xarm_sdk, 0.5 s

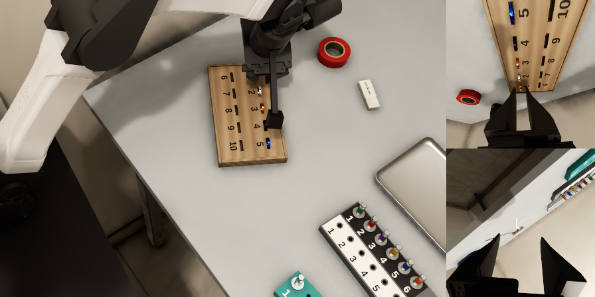R 282 -328 92, 87 13 -48, 24 75 62, 75. L 514 313 60, 17 37 -91, -92 40 -1, 18. Camera 134 -119 831, 29 39 -87, 86 -51 5
right.set_servo_cartesian([282.1, -327.6, 91.8, 127.9, 38.2, 124.0])
right.set_gripper_position(850)
left.set_servo_cartesian([514.2, 313.2, 60.1, -179.1, 24.2, -113.2])
left.set_gripper_position(205)

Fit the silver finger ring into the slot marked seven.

left.set_servo_cartesian([514.4, 311.8, 36.0, -179.6, 24.6, -114.0])
